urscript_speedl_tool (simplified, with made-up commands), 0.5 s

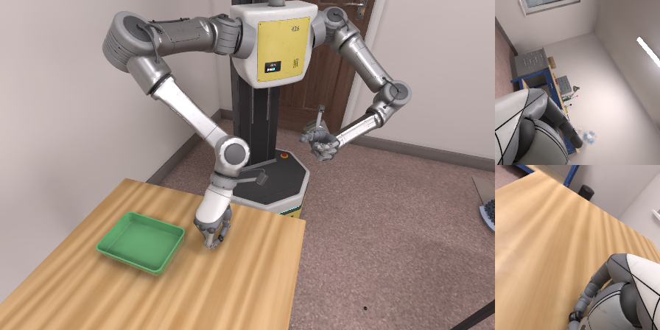R -76 569 378, 3 100 -1, -52 0 -85, 2, tips 18 38 122, 19 64 124, 7 49 68, -11 46 60. L 166 393 557, -72 -38 -58, -63 1 77, 16, tips 15 -28 134, 17 -73 136, 7 -47 80, -11 -44 71. Camera 1273, 0 64 76, 100 1 0

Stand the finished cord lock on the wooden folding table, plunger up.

right: speedl(in_tool([0.000, 0.000, 0.000, 0.00, 0.00, 0.00]), a=5)
right: rq_move(245)
right: set_thumb([0.002, -0.016, 0.004])
right: set_index([-0.002, 0.014, 0.004])
right: set_middle([0.000, 0.000, 0.000])
right: set_ring([0.000, 0.000, 0.000])
left: speedl(in_tool([0.000, 0.000, 0.000, 0.00, 0.00, 0.00]), a=5)
left: rq_move(216)
left: set_thumb([0.000, 0.000, 0.000])
left: set_index([0.000, 0.000, 0.000])
left: set_middle([0.000, 0.000, 0.000])
left: set_ring([0.000, 0.000, 0.000])
